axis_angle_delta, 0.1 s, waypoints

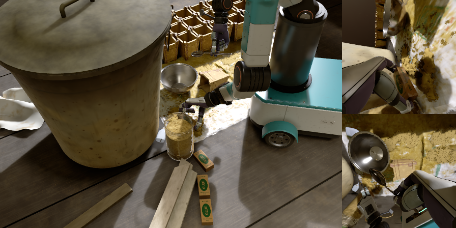R 318 -106 226, 3 95 -30, -10 -30 -95, 0, tips 15 41 121, 24 54 121, 6 55 122, -8 29 64, -17 31 56. L 386 167 63, 37 51 -78, -80 60 2, 90, tips 15 5 122, 24 -102 119, 6 -96 123, -8 -29 64, -17 -31 56. Camera 184 1193 1204, 18 -67 -72, -98 -22 -4

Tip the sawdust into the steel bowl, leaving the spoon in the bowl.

right position: -0.1 0.1 0.0; rotation: 0.23 -0.22 0.95 0.1; thumb: 0.2 1.1 -0.4; index: -0.2 -0.7 -0.3; middle: 0.0 -0.4 -0.2; ring: 0.0 0.0 -0.1; little: 0.1 0.0 0.1
left position: 3.5 -2.4 -0.7; rotation: -0.13 0.06 -0.99 12.5; gripper: 7.5; thumb: 0.0 -0.9 0.1; index: 0.1 0.4 0.1; middle: 0.0 0.4 0.1; ring: 0.0 0.0 -0.1; little: 0.0 0.0 0.1
